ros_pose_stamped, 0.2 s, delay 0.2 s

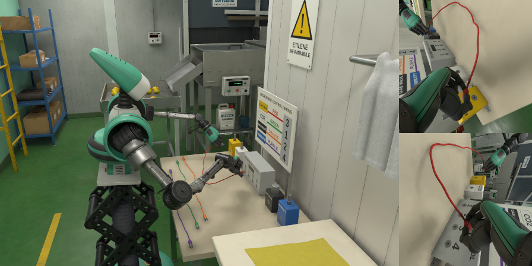R 585 -47 95, 71 -3 -70, 3 100 -1, 1, tips 17 35 105, 19 58 108, 6 45 63, -10 43 55, -22 42 51. L 589 367 90, 68 19 -71, -2 97 23, 3, tips 18 -33 107, 18 -58 109, 6 -45 63, -10 -43 56, -22 -42 51. Base. Camera 52 -1428 879, 21 91 -35, 97 -22 -1
right_pose: {position: {x: 0.5848, y: -0.0468, z: 0.0954}, orientation: {x: 0.013, y: 0.922, z: -0.009, w: 0.387}}
right_gripper: {position: 0.0009}
right_thumb: {thumb_x: 0.0167, thumb_y: 0.0354, thumb_z: 0.1050}
right_index: {index_x: 0.0186, index_y: 0.0576, index_z: 0.1076}
right_middle: {middle_x: 0.0061, middle_y: 0.0449, middle_z: 0.0627}
right_ring: {ring_x: -0.0099, ring_y: 0.0433, ring_z: 0.0555}
right_little: {little_x: -0.0217, little_y: 0.0417, little_z: 0.0506}
left_pose: {position: {x: 0.5889, y: 0.3674, z: 0.0897}, orientation: {x: 0.033, y: 0.925, z: 0.113, w: 0.361}}
left_gripper: {position: 0.0031}
left_thumb: {thumb_x: 0.0183, thumb_y: -0.0333, thumb_z: 0.1071}
left_index: {index_x: 0.0182, index_y: -0.0582, index_z: 0.1085}
left_middle: {middle_x: 0.0063, middle_y: -0.0447, middle_z: 0.0625}
left_ring: {ring_x: -0.0105, ring_y: -0.0429, ring_z: 0.0557}
left_little: {little_x: -0.0219, little_y: -0.0418, little_z: 0.0511}
base: {forward: 0.0000, left: 0.0000, turn_left: 0.000}

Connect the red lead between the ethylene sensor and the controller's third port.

right_pose: {position: {x: 0.5962, y: -0.0268, z: 0.0755}, orientation: {x: 0.005, y: 0.924, z: 0.000, w: 0.382}}
right_gripper: {position: 0.0004}
right_thumb: {thumb_x: 0.0207, thumb_y: 0.0544, thumb_z: 0.0940}
right_index: {index_x: 0.0226, index_y: 0.0376, index_z: 0.0936}
right_middle: {middle_x: 0.0061, middle_y: 0.0442, middle_z: 0.0628}
right_ring: {ring_x: -0.0100, ring_y: 0.0436, ring_z: 0.0553}
right_little: {little_x: -0.0213, little_y: 0.0417, little_z: 0.0506}
left_pose: {position: {x: 0.6006, y: 0.3740, z: 0.0712}, orientation: {x: 0.041, y: 0.921, z: 0.099, w: 0.374}}
left_gripper: {position: 0.0000}
left_thumb: {thumb_x: 0.0183, thumb_y: -0.0443, thumb_z: 0.1001}
left_index: {index_x: 0.0213, index_y: -0.0462, index_z: 0.1015}
left_middle: {middle_x: 0.0063, middle_y: -0.0457, middle_z: 0.0605}
left_ring: {ring_x: -0.0107, ring_y: -0.0433, ring_z: 0.0555}
left_little: {little_x: -0.0220, little_y: -0.0419, little_z: 0.0500}
base: {forward: -0.0001, left: 0.0000, turn_left: 0.000}
